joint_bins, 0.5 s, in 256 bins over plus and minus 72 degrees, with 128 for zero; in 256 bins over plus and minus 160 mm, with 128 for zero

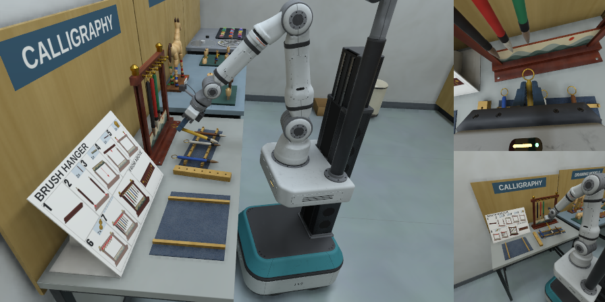R joints 10 4 134 -12 6 21, 525 -89 105, 58 -13 -81, -31 -95 -8, 11. Torso joints 328. Base. Camera 507 957 687, -14 -82 -56, -99 16 2

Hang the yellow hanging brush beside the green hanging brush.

135 121 138 133 88 118 0 128 128 128 128
